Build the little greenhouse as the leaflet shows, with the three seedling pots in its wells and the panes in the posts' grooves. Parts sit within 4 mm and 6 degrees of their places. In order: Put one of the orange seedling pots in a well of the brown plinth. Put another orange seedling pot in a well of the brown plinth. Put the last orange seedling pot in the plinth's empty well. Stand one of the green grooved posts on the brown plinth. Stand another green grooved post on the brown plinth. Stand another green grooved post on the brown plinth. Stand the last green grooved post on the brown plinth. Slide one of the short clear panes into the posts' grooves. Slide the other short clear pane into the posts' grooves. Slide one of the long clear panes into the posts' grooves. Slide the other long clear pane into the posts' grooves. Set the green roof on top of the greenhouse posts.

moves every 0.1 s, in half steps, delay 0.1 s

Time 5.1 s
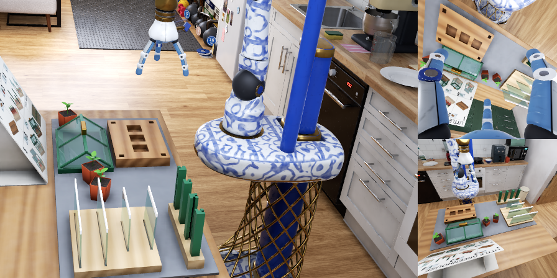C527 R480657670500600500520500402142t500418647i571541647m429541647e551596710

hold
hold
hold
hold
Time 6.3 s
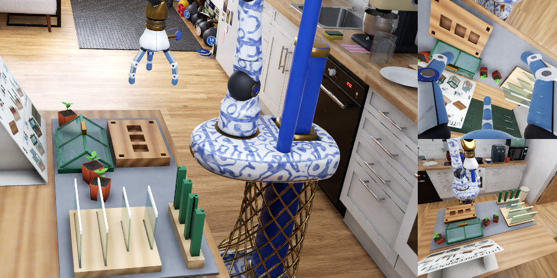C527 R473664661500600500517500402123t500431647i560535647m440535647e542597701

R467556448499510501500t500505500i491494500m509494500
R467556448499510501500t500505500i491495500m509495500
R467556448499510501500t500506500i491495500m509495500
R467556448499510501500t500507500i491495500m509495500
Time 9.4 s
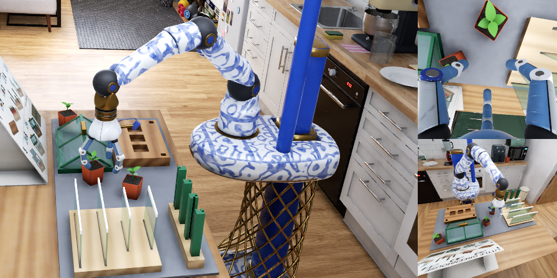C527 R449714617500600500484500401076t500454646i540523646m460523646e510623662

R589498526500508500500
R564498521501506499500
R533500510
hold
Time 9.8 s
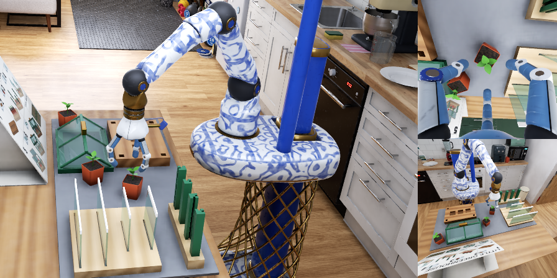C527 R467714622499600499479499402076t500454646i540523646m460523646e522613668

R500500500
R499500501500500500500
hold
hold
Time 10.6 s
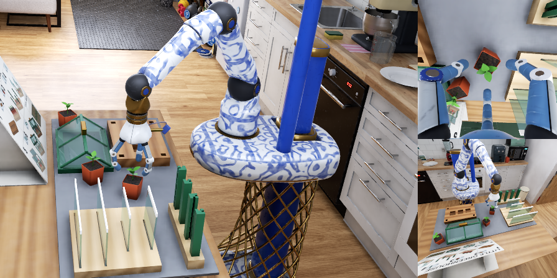C527 R468719622500600500479500402076t500454646i540523646m460523646e521614666

R499564501i497498500m503498500
R500542500t500506499i492496499m508496499
R500520500t500501500i499500500m501500500
Rt500504500i495498500m505498500
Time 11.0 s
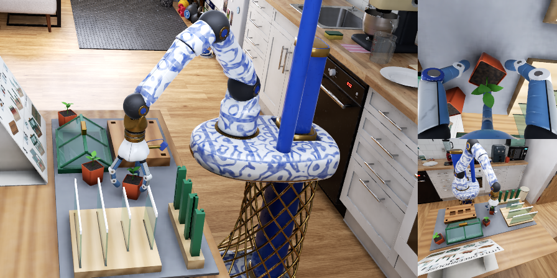C527 R468733622500600500481500402069t500457646i537521646m463521646e517619662

Rt500499501i502501501m498501501
Rt500502501i499499501m501499501
Rt500504500i496498500m504498500
Rt500505500i496497500m504497500
Rt500505500i496497500m504497500
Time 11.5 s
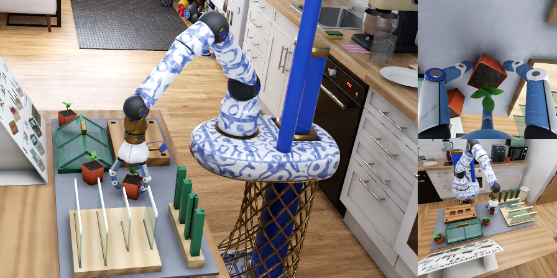C527 R468733622500600500481500402063t500460647i534520647m466520647e517620662

Rt500505500i499499500m504497500
Rt500505500i500501500m500501500
Rt500501500i498500500m501500500
Rt500503499i493496499m506497499
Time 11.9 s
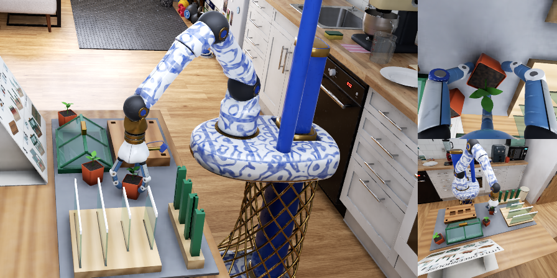C527 R468733622500600500481500402056t500465647i533519647m468518647e517620662

Rt500506498i489493497m511493497
Rt500508497i487492496m513492496
Rm512494496
Ri488494496
Rt500508498
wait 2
R500478506500498500500
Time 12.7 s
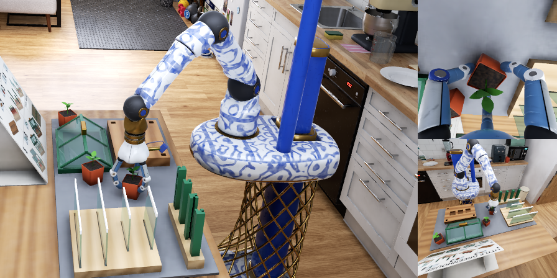C527 R468733622500600500481500402053t500467646i531517646m470517646e517620662

R500456517
R497444548500494500500
R493444581500490500500
R492460602500486500500e519458561
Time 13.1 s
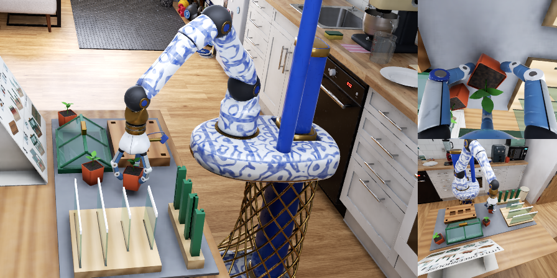C527 R467726627500600500483500401053t500467646i531517646m470517646e519615667

R491476615500484500500
R491488620501484499500
R489494622501484499500
R491496620501484499500
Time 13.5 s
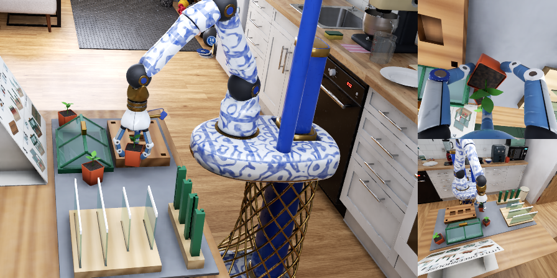C527 R466720651499600499494499400053t500467646i531517646m470517646e522606681

R492498622501484499500
R492498622500486500500
R491496620500486500500
R491496620501484499500i488495497m512496497
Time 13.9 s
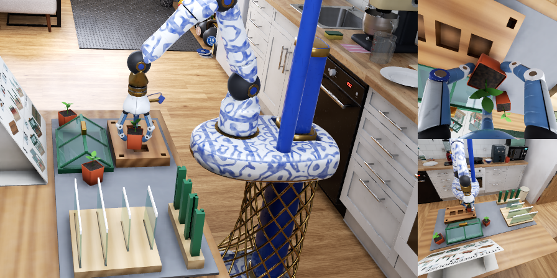C527 R464719677500600498506498400053t500467646i531517646m470517646e523603693

R489498619501484499500
R489502619501486501500
R492506610501486501500e486504523
R495512585501488499500
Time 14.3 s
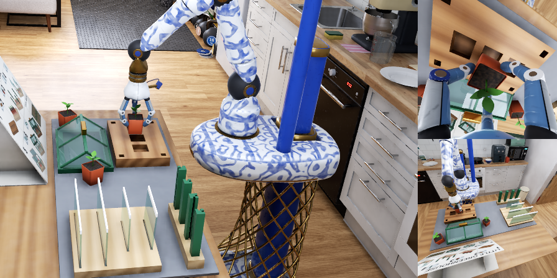C527 R462719703500600498517498402053t500467646i531517647m470517647e522602702

R496516555501492499500
R497512528
hold
hold
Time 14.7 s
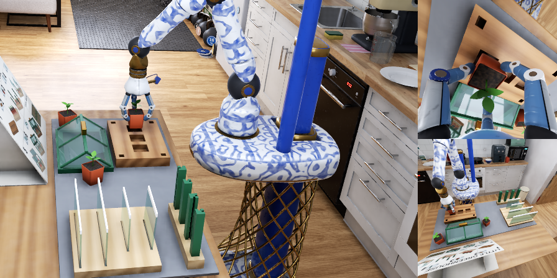C527 R461722716501600498524498403053t500467646i531517647m470517647e518603704

hold
R497504500500502503500
R496512501
R499522501
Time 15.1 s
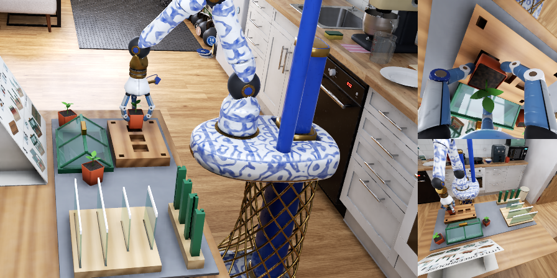C527 R461723716499600499523499403053t500467646i531518647m470517647e517604704

R500528500
R500528500
R500524500t500507498i487495496m512495496
R500514500
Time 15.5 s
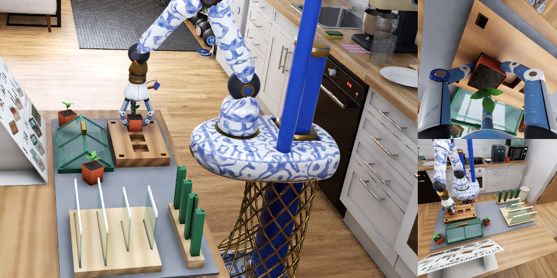C527 R461728717500600499523499403053t500467646i531518647m470517647e514605704

hold
hold
Rt500505499i490496497m510496497
Rt500502499i497499499m503499499
Rt500499500i501500500m499500500
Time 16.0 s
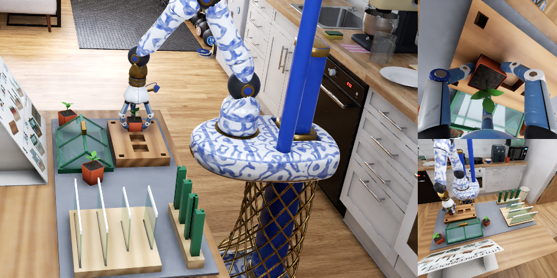C527 R461730717499600499523499403054t500467646i531518646m469518646e512606704

Ri501500500m499501500
Rt500498500i501501500m499501500
Rt500497500i502501500m498501500
Rt500493500i505503500m495503500
Rt500493500
Ri503502500m497502500
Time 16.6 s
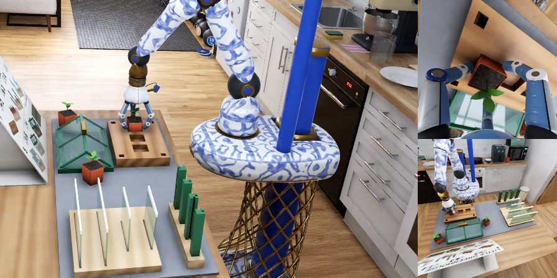C527 R461730717499600499523499403063t500462646i535520646m465520647e512606704

hold
hold
Rt500499501
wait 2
R500478500
R500450500t500497500i502501500m497502500
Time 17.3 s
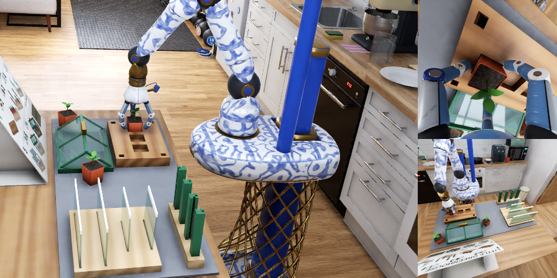C527 R461730717500600499523499403069t500457647i537521646m464521647e512606704

R499418501500502500500i503502500
R490398501500510500500
R467404504500532500500i502501500
R443424506500556497500
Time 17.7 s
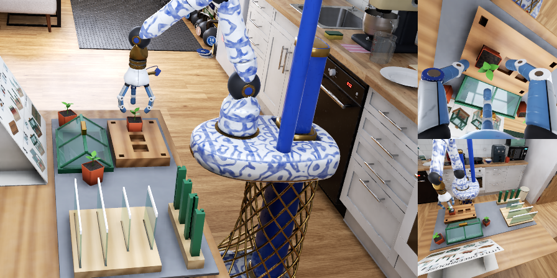C527 R458709717498600499512499401075t500455647i539523646m461523646e525601705

R422454507500576497500
R411482510500586497500
R408502510500590497500
R407514512501592499500e415550472
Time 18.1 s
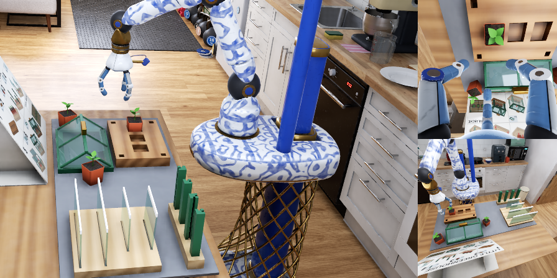C527 R442702719500600499460499408075t500455647i540523646m461523646e516604703

R407522512501594501500e416558474
R407526509501594501500e419564479
R408528510501592501500e421572486
R408528510501590501500e425578493
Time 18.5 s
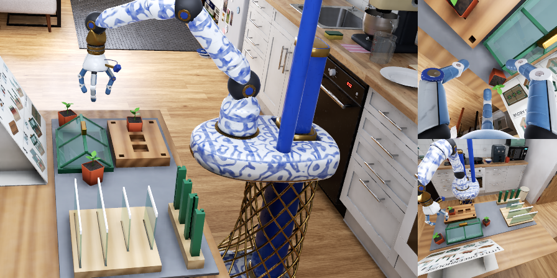C527 R422707721501600500411501455075t500455647i540523646m461523646e497617698

R407528512500592503500e425586502
R412528512500586503500
R432522509500568503500
R453516507500548503500
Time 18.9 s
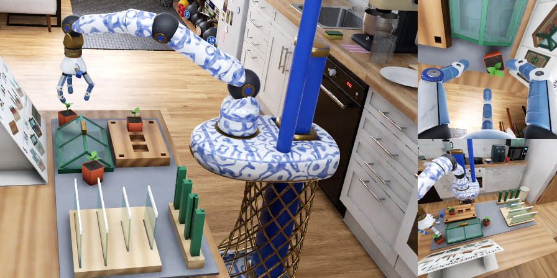C527 R404712723501600500402501518075t500455647i540523646m461523646e481635698

R476508504500526503500
hold
hold
hold
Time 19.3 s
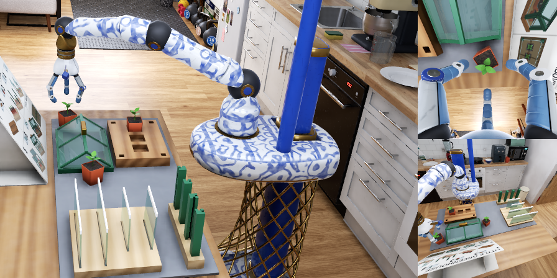C527 R399714724500600500406500534075t500455647i540523646m461523646e476643701

R501524501494500500500t500499500m499500500
R501550501489500500500
R501570504483500500500
R503576503482498502500t500503500i498499500m502499500
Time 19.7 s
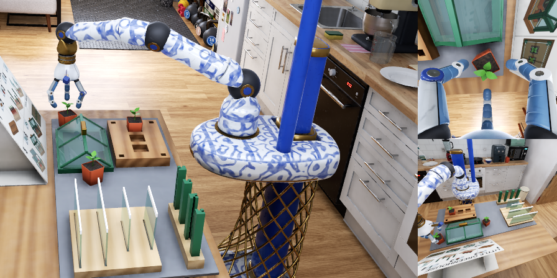C527 R399721724500600494406502534076t500454647i540523646m460523646e476644702

R503564503484498501500i496498500m504498500
R501542501490500501500t500502500i498499500m502499500
R503522500t500503500i496498500m504498500
Rt500501500i500500501m500500501
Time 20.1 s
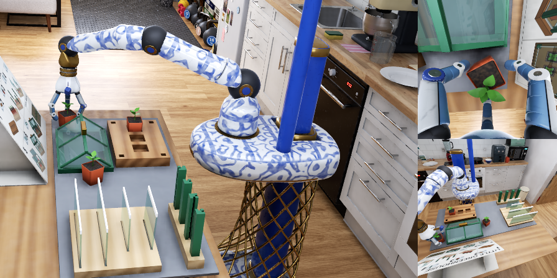C527 R400733724500599485406505533071t500456647i537522646m463521646e473649707

R500498500i500500501m500501500
Rt500503500i498499500m502499500
Rt500506500i495497500m505497500
hold
